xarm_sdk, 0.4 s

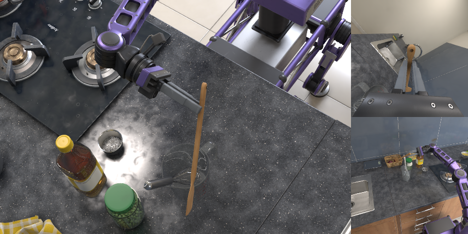R 675 217 1216, -2 99 -12, 64 11 76, 11. Camera 1082 600 2243, -31 -35 -88, -61 79 -10
arm.set_servo_cartesian([675.1, 217.0, 1215.9, 98.8, -39.5, 175.7])
arm.set_gripper_position(119)

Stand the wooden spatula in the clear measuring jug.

arm.set_servo_cartesian([707.5, 211.3, 1262.1, 100.3, -64.6, 158.0])
arm.set_gripper_position(84)
